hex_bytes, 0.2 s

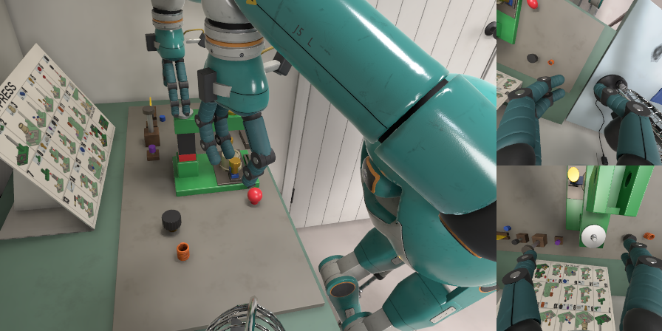R -148 365 729, -1 100 0, 36 0 -93, 126, tips 0 -75 146, 12 73 147, -12 73 147. L -3 275 364, 2 100 2, 60 1 -80, 43, tips 0 31 145, 12 -30 147, -12 -29 146. Base. Camera 599, 3 61 80, 100 -5 0

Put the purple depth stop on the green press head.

8008007E080080080002C8008508028007A28048007A4802800800800800800800A7F800800800800800800800800800800800800
